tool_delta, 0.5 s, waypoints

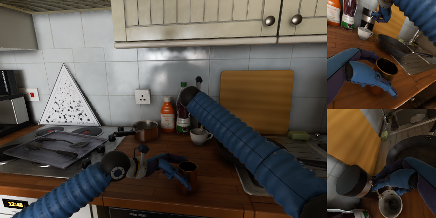R 199 252 830, 2 42 91, 92 36 -18, 0, tips 15 36 144, 23 47 142, 6 47 143, -9 36 58. L 75 365 500, 88 41 -26, -28 0 -96, 67, tips 15 2 143, 23 -79 142, 7 -82 142, -9 -36 58. Camera 1321, -1 27 96, 100 2 0

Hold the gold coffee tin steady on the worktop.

R509485493495503487500t503513499i498493496m499494497r500500500 L500500500500500500484t502489503i499507499m500509498r500500500
